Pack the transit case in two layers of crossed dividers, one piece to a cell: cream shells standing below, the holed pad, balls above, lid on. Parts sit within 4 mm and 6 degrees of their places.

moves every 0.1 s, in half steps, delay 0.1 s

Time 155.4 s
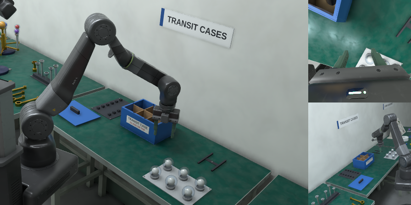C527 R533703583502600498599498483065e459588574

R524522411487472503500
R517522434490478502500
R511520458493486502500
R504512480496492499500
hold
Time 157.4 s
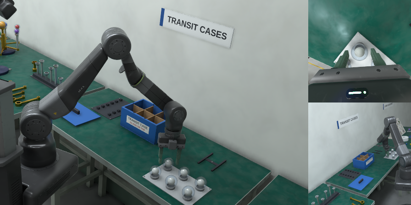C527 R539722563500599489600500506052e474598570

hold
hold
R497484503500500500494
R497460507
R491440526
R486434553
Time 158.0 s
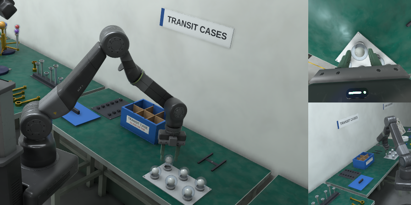C527 R539717564500599489600501506049e472596570

R481438574
R477444585
R476448589
R475452591
R474456592
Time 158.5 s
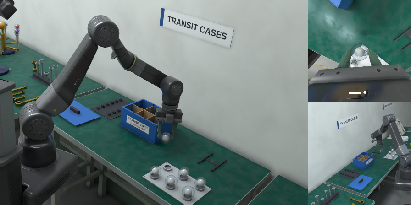C527 R534702585500599488600500506049e461590577

R474458595
R474464595
R473468597
R474474592
R476484586
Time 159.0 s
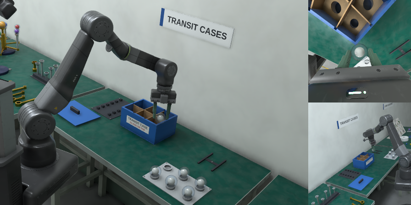C527 R527693611500599488600500506049e454588586

R480498569
R485510544
R491512521
R497506507
hold
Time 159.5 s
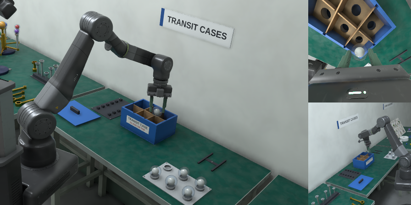C527 R524694625500599489600501506049e452590593

hold
R497498497
R497510497
R496532499
R496546499
R496546499
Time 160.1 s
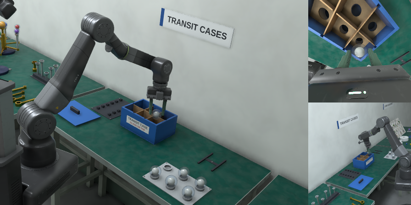C527 R524699625500599488600501506049e453592594

R497538497501500498500
R498534499
R498530499
R497526500
R496520499
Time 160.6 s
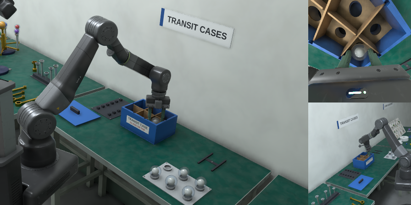C527 R524709625500599489600500506049e457595597

R497514497
R498508496
hold
hold
hold
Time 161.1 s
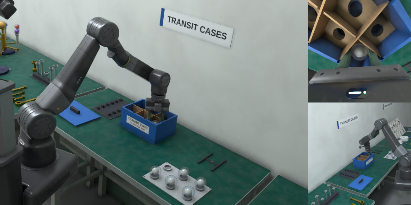C527 R524712624500599489600500506049e458597598

hold
R498500499500500500510
R498500499500500500503
R497496500
R497480500
R497462497
R497444497
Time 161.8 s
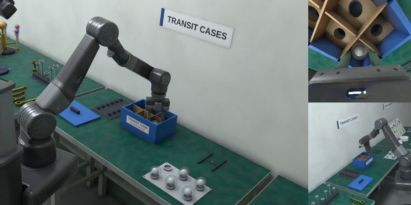C527 R524710624500599489600500506052e458596598

R498438493
R499454460503500500500
R499478425506500499500
R500496405507500501500
R501506400507500501512
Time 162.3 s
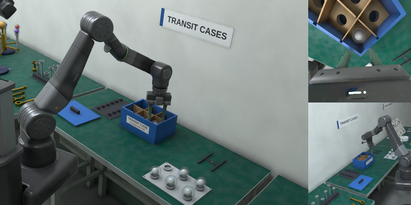C527 R524700614501600492600500506052e453589590

R501512398507500501500
R499512396508500499500
R498512398508500499500
R498512398507500501500
R500514399507500501500
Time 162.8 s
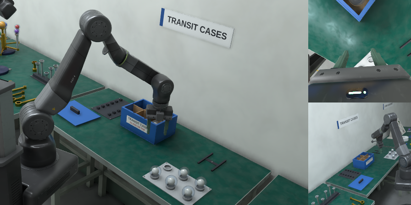C527 R524703587500600500600500506064e454585576

R500516399507500501500
R500516399507500501500
R501516400507500501500
R502516406508500499500
R500514415507500501500
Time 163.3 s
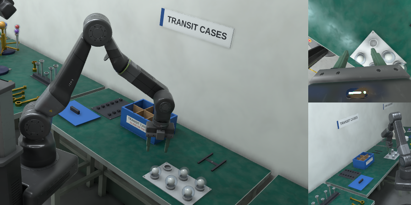C527 R525708560499600508600500506064e458585563

R497510433504500501500
R498506455503500500500
R500502477
hold
hold
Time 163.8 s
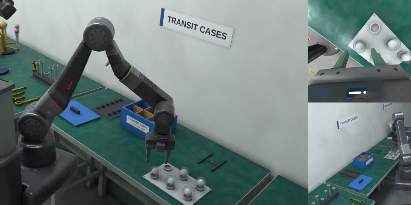C527 R525710546499599512600500507064e461586554

hold
hold
hold
R499500502
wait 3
R497518503
R496536505
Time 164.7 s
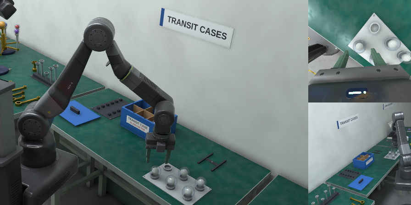C527 R525710547499599511600500506064e461587555

R497544503
R499540502
R497534500
R497526500
R499514502
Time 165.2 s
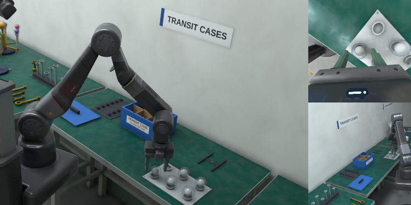C527 R525721547499599511600500507064e467591555

hold
hold
R497498500500500500481
hold
hold
hold
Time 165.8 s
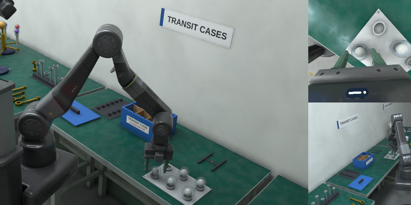C527 R525722547499599511600500507056e469592555

hold
hold
R499494502500500500494
R498474509
R495450522
R490442551
